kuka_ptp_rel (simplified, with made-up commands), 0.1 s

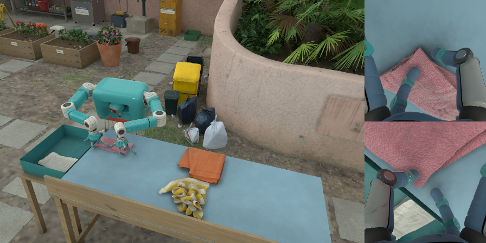R joints 94 22 -65 70 92 -98 71, 527 -13 822, -13 1 -99, 99 -8 -13, 27, tips 0 -20 123, 96 0 108, 0 20 123, -96 0 109. L joints 90 51 -72 85 99 -93 -131, 548 200 823, -12 -1 -99, 99 -7 -12, 27, tips 0 20 123, 94 0 111, 0 -20 123, -96 0 108. Torso joints 287. Base. Camera 1991 864 2095, -83 -15 -54, -21 98 5

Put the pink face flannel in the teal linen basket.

R: PTP_REL {A1 -0.02, A2 0.36, A3 -0.07, A4 0.53, A5 -0.77, A6 0.72, A7 0.11}
R: GRIP(26.8)
L: PTP_REL {A1 -0.01, A2 0.29, A3 0.12, A4 0.47, A5 -1.04, A6 1.03, A7 0.13}
L: GRIP(26.8)
L: SET_index({index_x 0.9, index_y 0.0, index_z -0.4})
